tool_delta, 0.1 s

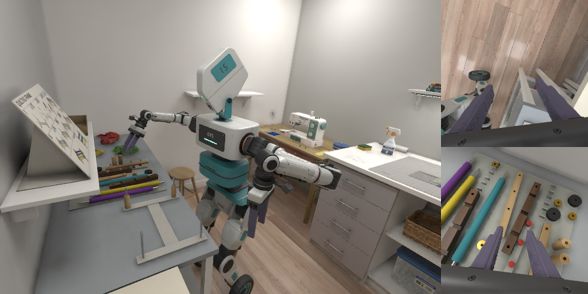R -559 551 1301, -40 81 -44, -73 0 68, 44. L 166 535 644, 0 100 0, -54 0 -84, 80. Base. Camera 709, 2 35 94, 100 -7 0

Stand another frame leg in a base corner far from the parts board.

R490552506497511504500 L500500500
